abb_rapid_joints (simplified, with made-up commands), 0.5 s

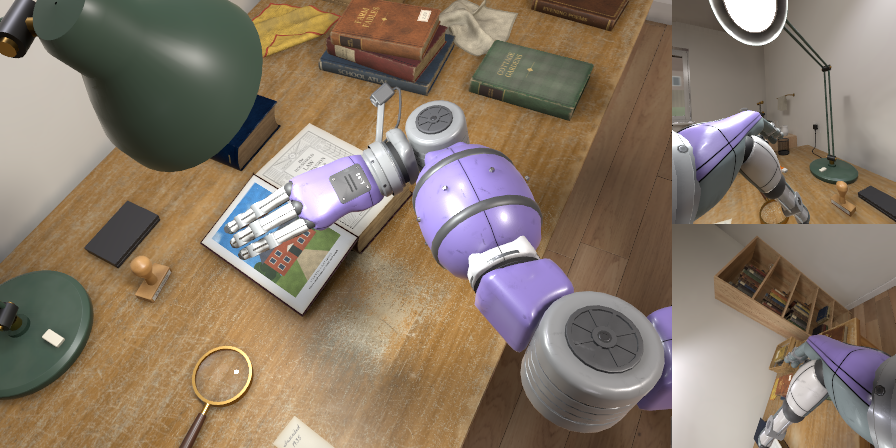R joints 138 29 -74 134 -147 80 -1, 480 98 1133, 39 92 -4, 90 -39 -21, 96, tips 15 -12 123, 21 106 124, 4 106 125, -13 107 122. L joints 162 84 -129 87 -165 98 -52, 443 733 977, 25 72 -64, 52 -66 -54, 96, tips 15 12 123, 21 -106 124, 4 -106 125, -13 -107 122. Torso joints 265. Camera 24 703 1524, 57 -7 -82, -26 -96 -10
T_ROB_R: MoveAbsJ [138.1,28.6,-74.3,134.4,-146.7,79.9,-0.8], v10, fine, tool0;
T_ROB_R: g_MoveTo 96.0;
T_ROB_R: Set_thumb [14.9,-12.0,123.1];
T_ROB_R: Set_index [21.1,105.6,124.2];
T_ROB_R: Set_middle [3.9,106.3,125.3];
T_ROB_R: Set_ring [-12.6,106.7,121.6];
T_ROB_L: MoveAbsJ [162.3,84.1,-128.8,87.2,-164.9,98.1,-52.2], v10, fine, tool0;
T_ROB_L: g_MoveTo 96.0;
T_ROB_L: Set_thumb [14.9,12.5,122.9];
T_ROB_L: Set_index [21.1,-105.7,124.2];
T_ROB_L: Set_middle [4.0,-106.3,125.3];
T_ROB_L: Set_ring [-12.5,-106.9,121.6];
Set_torso [264.9];

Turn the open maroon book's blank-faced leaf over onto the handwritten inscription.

T_ROB_R: MoveAbsJ [137.5,28.6,-74.5,134.6,-147.2,79.9,-0.8], v10, fine, tool0;
T_ROB_L: MoveAbsJ [166.4,83.1,-127.7,86.1,-164.6,98.9,-57.4], v80, fine, tool0;
T_ROB_L: Set_thumb [15.1,12.5,123.0];
T_ROB_L: Set_index [21.1,-105.6,124.2];
T_ROB_L: Set_middle [4.0,-106.2,125.3];
Set_torso [267.7];
